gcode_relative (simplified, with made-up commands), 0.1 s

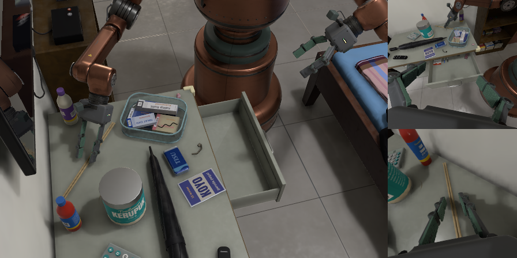R 789 -362 556, 67 -8 -73, -12 -99 0, 39. L 433 258 791, 37 -67 -64, -92 -18 -34, 138. Camera 1429 176 1700, -58 -15 -80, -26 97 0

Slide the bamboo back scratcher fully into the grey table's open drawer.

T1 G91 G1 X-1.1 Y1.1 Z-2.0
